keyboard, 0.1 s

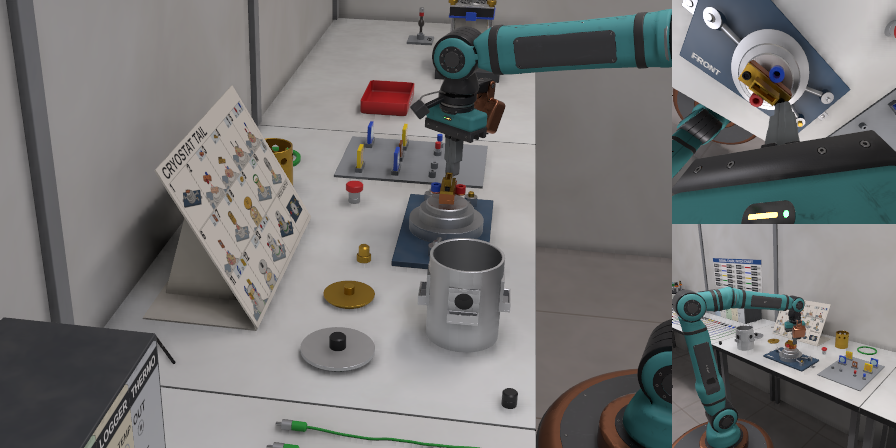R 225 712 1713, -1 100 0, -69 -1 73, 0. Camera 827, 0 44 90, 100 -1 0

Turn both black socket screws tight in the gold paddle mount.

> r2
